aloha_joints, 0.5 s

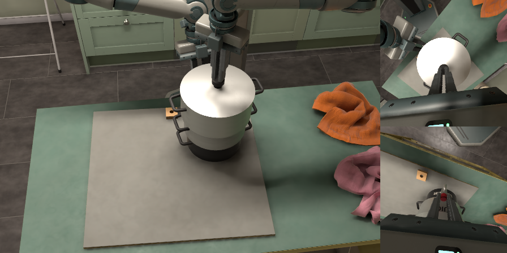R joints 106 10 -99 124 -101 72 -99, 473 87 982, 28 20 -94, -59 81 0, 19. L joints 121 33 -100 98 -63 94 -129, 576 161 1162, 0 0 -100, 22 98 0, 9. Torso joints 675. Base. Camera 1427 356 2016, -60 -19 -78, -32 95 1
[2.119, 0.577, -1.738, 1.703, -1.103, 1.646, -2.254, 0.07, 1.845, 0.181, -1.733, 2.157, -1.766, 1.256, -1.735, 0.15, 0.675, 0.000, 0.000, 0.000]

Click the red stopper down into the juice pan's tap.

[2.117, 0.580, -1.737, 1.704, -1.103, 1.646, -2.255, 0.38, 1.844, 0.183, -1.733, 2.159, -1.766, 1.256, -1.735, 0.28, 0.676, 0.000, 0.000, 0.000]
